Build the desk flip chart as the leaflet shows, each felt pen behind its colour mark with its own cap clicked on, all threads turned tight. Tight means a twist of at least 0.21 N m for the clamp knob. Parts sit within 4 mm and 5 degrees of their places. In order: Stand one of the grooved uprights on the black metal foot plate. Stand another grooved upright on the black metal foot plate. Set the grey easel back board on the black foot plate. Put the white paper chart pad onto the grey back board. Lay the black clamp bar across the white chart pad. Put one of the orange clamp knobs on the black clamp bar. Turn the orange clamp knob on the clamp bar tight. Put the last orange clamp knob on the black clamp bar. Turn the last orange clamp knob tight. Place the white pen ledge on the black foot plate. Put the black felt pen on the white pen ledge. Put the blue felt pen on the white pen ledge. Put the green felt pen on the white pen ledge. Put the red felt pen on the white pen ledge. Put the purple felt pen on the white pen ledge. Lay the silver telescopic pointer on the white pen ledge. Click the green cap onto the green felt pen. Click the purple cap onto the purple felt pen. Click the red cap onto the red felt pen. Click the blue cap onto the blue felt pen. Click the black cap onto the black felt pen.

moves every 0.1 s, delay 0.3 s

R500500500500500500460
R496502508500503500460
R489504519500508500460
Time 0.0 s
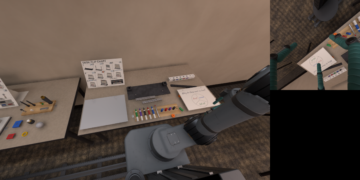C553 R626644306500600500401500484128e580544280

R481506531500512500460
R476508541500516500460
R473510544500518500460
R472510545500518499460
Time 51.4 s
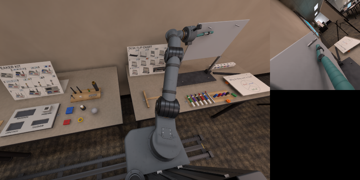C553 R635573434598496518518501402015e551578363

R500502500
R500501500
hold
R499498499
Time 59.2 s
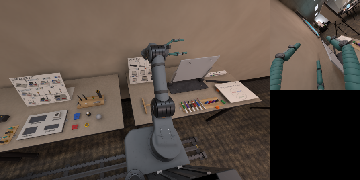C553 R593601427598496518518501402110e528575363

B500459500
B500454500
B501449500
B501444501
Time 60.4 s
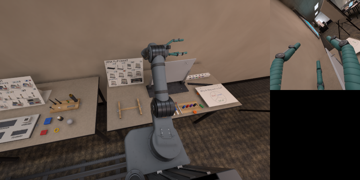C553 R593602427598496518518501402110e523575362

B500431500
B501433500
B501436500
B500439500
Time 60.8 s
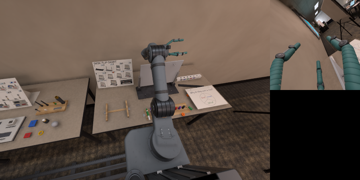C553 R593602426598496518518501402110e523575362

B501443500
B501447500
B500452500
B500457501
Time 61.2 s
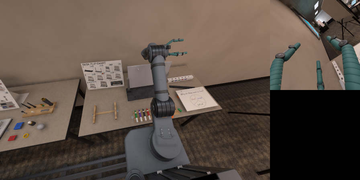C553 R593602427598496518518501402110e523575362

B500464501
B500470500
B501477500
B501483500
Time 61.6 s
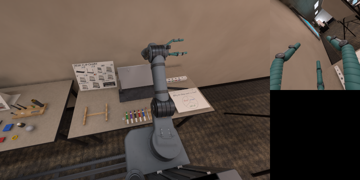C553 R593602427598496518518501402110e526575363

B500490500
hold
hold
hold
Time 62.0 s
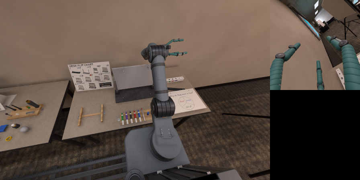C553 R593602426598496518518501402110e526575363

hold
hold
hold
hold
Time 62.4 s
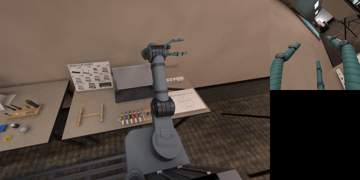C553 R593601427598496518518501402110e527575363

R501498494495499500500
R502497488489499500500
R504496481485498500500
R504496477482498500500
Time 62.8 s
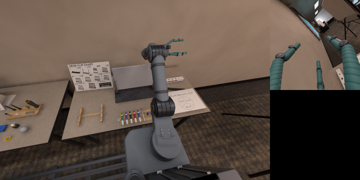C553 R593601425598497519518498402110e527573361

R505497475481499500500
R505498473481499500500
R505499470481499500500
R506500469481499499500
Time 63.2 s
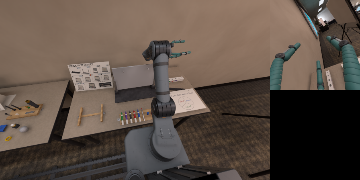C553 R595600416598502522522472406110e529564353

R506502469482499499500
R505505469482500499500
R503512470481500498500
R501520472481499498500
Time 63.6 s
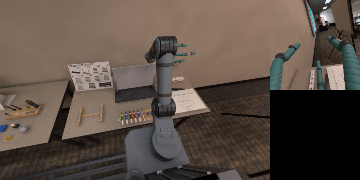C553 R597600403597507524524446419110e531555342

R497531475482500498500
R495541477483500498500
R492549483485500498500
R491552487487500498500
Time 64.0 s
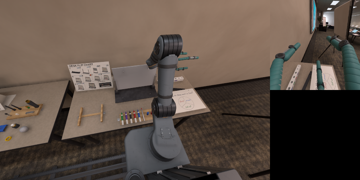C553 R598606392597510524524427436110e531552338

R490553490488501498500
R490554491489501499500
R490554492490500499500
R490553492490500499500
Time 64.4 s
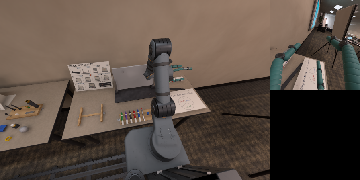C553 R594631384597511521520413455110e525566355

R490553491490500499500
R489554491490500499500
R490554492489500499500
R490553492489500500500
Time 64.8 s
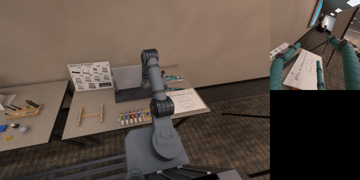C553 R589655380597510520516406469110e517588369

R490553492490499500500
R490554492490499499500
R489554492490500499500
R490552492490500499500
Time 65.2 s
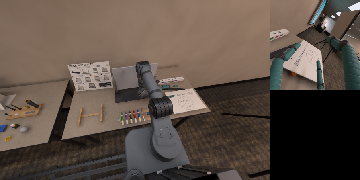C553 R585678377598510519513402484110e510613373

R492545493491499500500
R494535495493499501500
R496519497
R498506500
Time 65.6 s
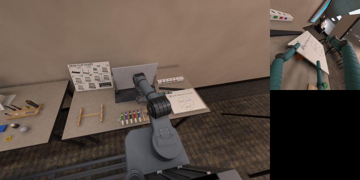C553 R581699373598509517509400497110e506632370

R500501501499500501500
hold
hold
hold
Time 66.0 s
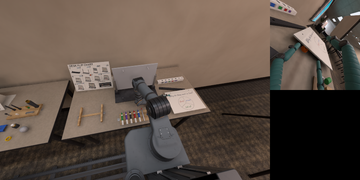C553 R579706373598510517510401502110e505640367

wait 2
R507503502501500500500
R515506504
R523506505501500500500
R527504505
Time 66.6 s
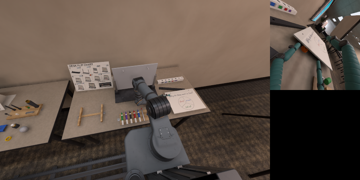C553 R580706373598510517510401502110e506640368

R528502505
R526502505
R516501503502499500500
R505499500503499501490
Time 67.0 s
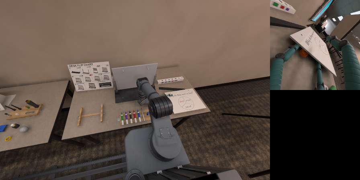C553 R590708375598510517510401500110e518642369

R497497501503500501500
R495497504501500500480
R496498505
R497498505500500500482
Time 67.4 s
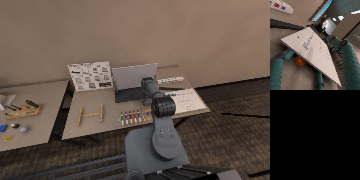C553 R596708376598510518511401498107e522642370

R497498505
R496499505501500500482
R497499504
R498499505500500500484
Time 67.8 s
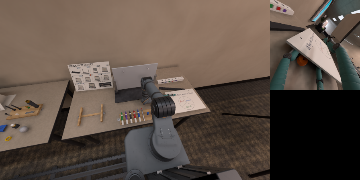C553 R594707378598510518511401497082e521641370

R498499506
R498500505500500500482
R498500505
R498500505500500500485
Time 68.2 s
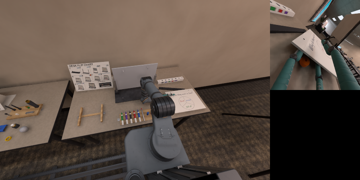C553 R593707380598510518511401497064e520641370

R498499505
R499499505499499500481
R499500505
R500500505498500501472
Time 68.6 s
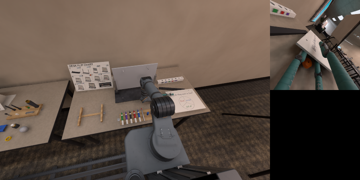C553 R592707382598510517510401497043e520641370

R500500506
R499500505499500501500
R499500503
hold
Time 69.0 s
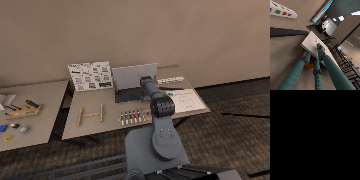C553 R592707384598511518511401499020e520640370

hold
hold
hold
hold
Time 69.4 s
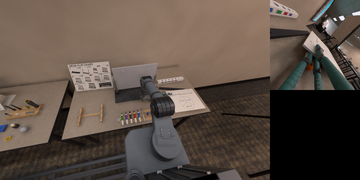C553 R592707386598511517511401501012e520640370

R499500501
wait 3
R499494507505500500500
R498487513511501499500
R498483515515501498500
R499481514516500497500
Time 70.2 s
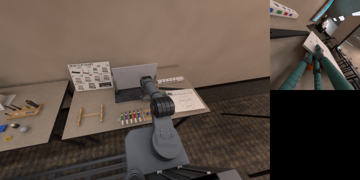C553 R592706386598511517511401500012e520639371

R499481511516500498500
R498482509515500498500
R497481506516500499500
R497477503517501501500
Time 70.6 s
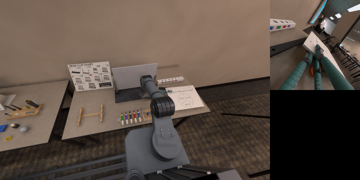C553 R591699392598505517509403478012e520637371

R498474500518502502500
R498474498518502502500
R497474497518501502500
R496475497518501502500
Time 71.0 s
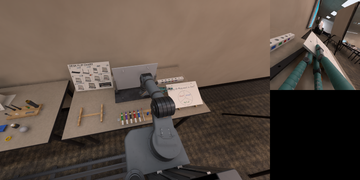C553 R590689394599501516509411455012e519629373

R497476495518502502500
R497478494519502502500
R497480493519502502500
R496481492518502502500
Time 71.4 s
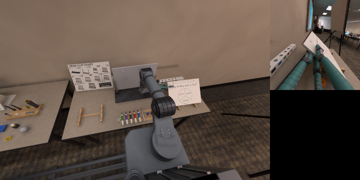C553 R589678393599501515511427432012e518618374

R496483490518502503500
R496485489518502502500
R496487489518502502500
R495489488518502502500
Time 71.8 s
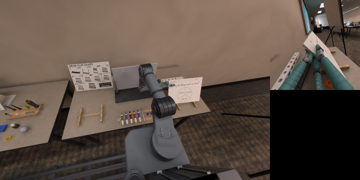C553 R587669389599501512511449415012e516610373

R495492486518501502500
R495493485518501502500
R495494486517502502500
R496496488515502502500
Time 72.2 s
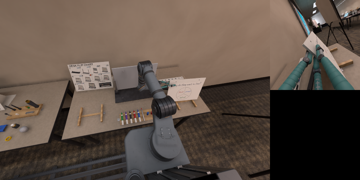C553 R585664384600500510509474404012e513605372

R497499492510501501500
R498502495506501500510
R499502497503501500508
hold
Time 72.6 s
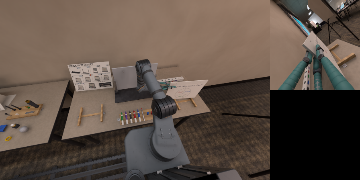C553 R583662379600501508508496400012e511603370

hold
hold
hold
hold
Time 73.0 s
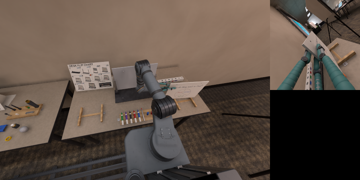C553 R583662377600501507507502400022e510603370

hold
hold
hold
hold
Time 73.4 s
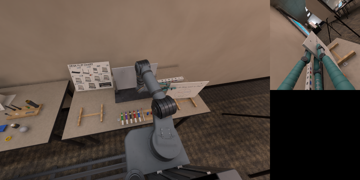C553 R583662377600501507507502400020e510603370

R501500500
hold
hold
hold
R502499500499500505500
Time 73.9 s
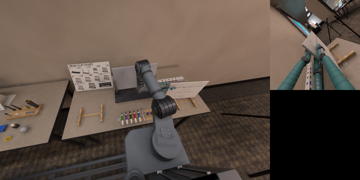C553 R583662377600501507507502400020e510603370

R505498500499500510500
R508497500499500514500
R510497501498500517500
R511497501498500518500
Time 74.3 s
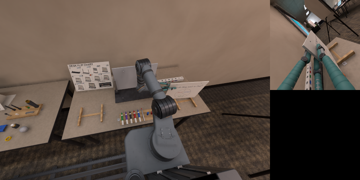C553 R584662377599508508507502400020e512597369

R511496501498500518500
R511496500499500518500
R511496501499500518500
R512496501498500518500
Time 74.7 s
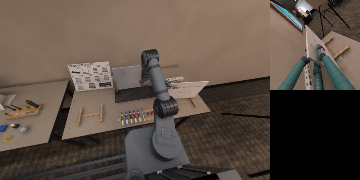C553 R588661377595531508508501400020e519582365

R513495501498500518500
R513495501498500518500
R513495501499501518500
R514495501499500518500
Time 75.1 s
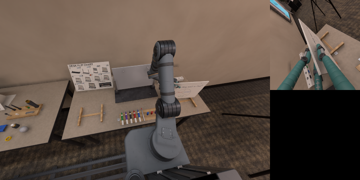C553 R594659378581559507508501400020e537561350

R514495501498500518500
R515495501498500518500
R515495502499500518500
R515495501499500518500
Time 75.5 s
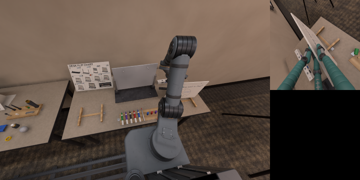C553 R600657378562579505507500400020e549553338

R515496501499500518500
R515497501498500519500
R514498500498499519500
R513498500499499519500
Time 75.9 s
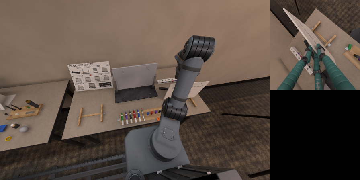C553 R606654379538592503506501400020e562552331

R513498500499500518500
R511499500499500516500
R507500501499499512500
R503500501500499507500
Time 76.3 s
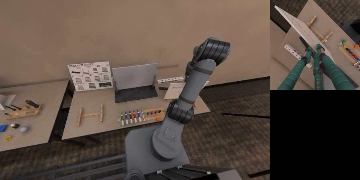C553 R613652379511599502507501400020e577556331

R500500500500500502500
hold
R500500499500500500480
hold
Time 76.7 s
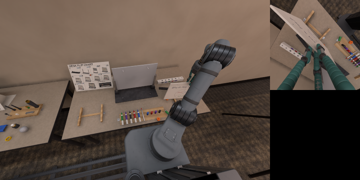C553 R615652379499600501507501400020e584560332

R500500500
hold
hold
hold
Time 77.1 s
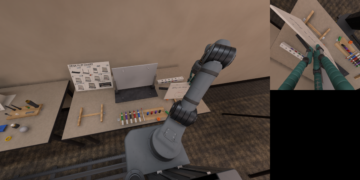C553 R615652379499600501507501400013e584560332

R500500500
hold
hold
R500490500
R498481500
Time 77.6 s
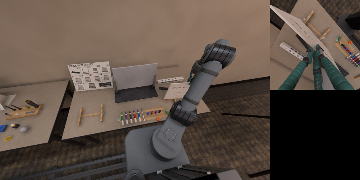C553 R615652379499600501508501400012e584560332

R495481501
R488486501
R477491503
R467493505500499500500
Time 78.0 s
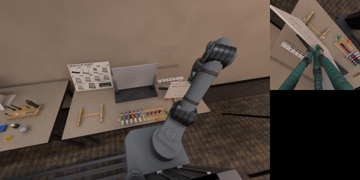C553 R614647379499600501507501400012e582559331

R455494506499498500500
R448493507
R445493507500499500500
R445493507500498501500
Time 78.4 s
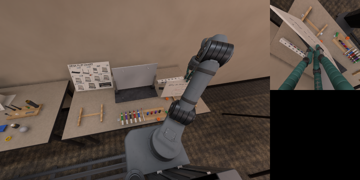C553 R600644381500600501509501400012e573555330

R446493507
R446494507499498501500
R446494508500498500500
R445493508500498500500
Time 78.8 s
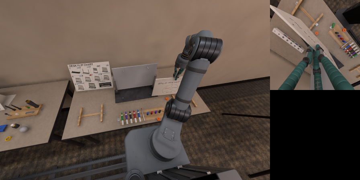C553 R579641384500600501511501401012e563551330

R446493507
R446493507500498501500
R446493508
R446493507500498501500
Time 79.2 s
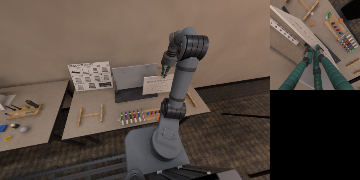C553 R552639388500600501513501401012e548550331

R446494507
R446494507501498500500
R446493507
R447493508500498500500
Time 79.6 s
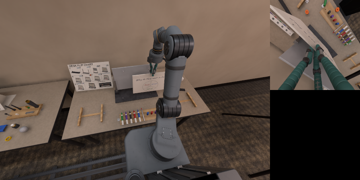C553 R528636392500600500515501401012e536551334

R454495507500498501500
R464496505
R481497502
R495498500
